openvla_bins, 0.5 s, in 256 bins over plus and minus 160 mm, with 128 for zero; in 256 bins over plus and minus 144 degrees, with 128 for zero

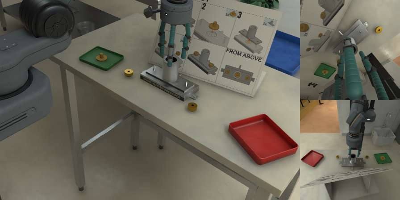R 74 -149 1193, -4 79 61, 75 43 -50, 71. Base. Camera 722, 4 -79 -61

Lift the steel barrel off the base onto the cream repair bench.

126 159 152 128 128 128 141 128 128 128
